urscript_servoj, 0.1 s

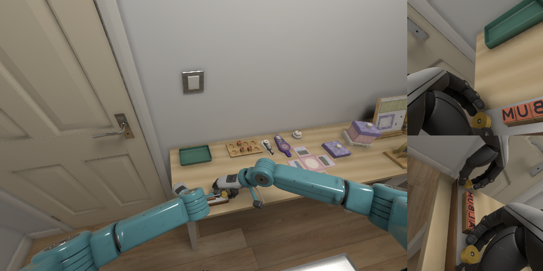R joints 33 47 -64 102 57 -41 -14, 386 -158 44, 0 -1 -100, 50 87 -1, 28, tips 15 25 124, 24 69 125, 7 68 126. L joints 37 5 -79 88 -1 -99 101, 392 6 45, 0 0 -100, -89 -46 0, 28, tips 15 -25 124, 24 -68 125, 7 -68 125. Torso joints 429. Base. Head -11 44. Camera 113 -16 669, 70 -14 -70, -20 -98 0
servoj([0.5726, 0.8286, -1.1231, 1.7787, 0.9922, -0.7105, -0.2510]) # right
rq_move(180) # right
set_thumb([0.015, 0.025, 0.124]) # right
set_index([0.024, 0.069, 0.125]) # right
set_middle([0.007, 0.068, 0.126]) # right
servoj([0.6510, 0.0905, -1.3805, 1.5344, -0.0236, -1.7192, 1.7671]) # left
rq_move(180) # left
set_thumb([0.015, -0.025, 0.124]) # left
set_index([0.024, -0.068, 0.125]) # left
set_middle([0.007, -0.068, 0.125]) # left
set_torso([0.429])
set_base([0.000, 0.000, 0.0000])
set_head([-0.1963, 0.7761])

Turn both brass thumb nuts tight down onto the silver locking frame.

servoj([0.6828, 0.8129, -1.1999, 1.6657, 1.3387, -0.7446, -0.6960]) # right
rq_move(194) # right
set_thumb([0.016, 0.031, 0.123]) # right
set_index([0.023, 0.066, 0.125]) # right
set_middle([0.007, 0.066, 0.124]) # right
servoj([0.6175, -0.0134, -1.3044, 1.4085, -0.0619, -1.8328, 1.9056]) # left
rq_move(194) # left
set_thumb([0.016, -0.031, 0.123]) # left
set_index([0.023, -0.066, 0.125]) # left
set_middle([0.007, -0.066, 0.125]) # left
set_head([-0.1951, 0.7757])
